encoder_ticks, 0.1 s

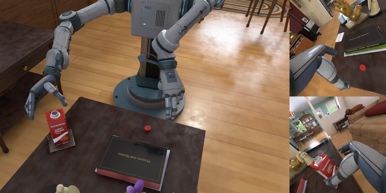R joints 69 48 109 71 -133 -29 122, 798 -265 107, 64 63 -44, 70 -72 -2, 93, tips 15 -10 122, 21 103 119, 4 105 123, -13 105 119, -28 101 99. L joints 127 13 36 72 86 63 -121, 700 136 125, 0 0 -100, -90 -44 0, 93, tips 15 10 122, 24 -103 119, 7 -105 123, -9 -32 78, -18 -32 70. Torso joints 367. Camera 1324 144 683, -76 -10 -64, -19 98 6
2837,2599,3290,2856,534,1713,3432,93,15,-10,122,21,103,119,4,105,123,-13,105,119,-28,101,99,3495,2192,2463,2868,3022,2768,677,93,15,10,122,24,-103,119,7,-105,123,-9,-32,78,-18,-32,70,367

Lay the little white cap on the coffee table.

2851,2668,3284,2925,585,1700,3415,93,15,-10,122,21,104,119,4,104,123,-13,105,119,-29,101,99,3495,2192,2463,2867,3022,2768,676,93,15,10,122,24,-103,119,7,-105,123,-9,-31,77,-18,-32,70,367
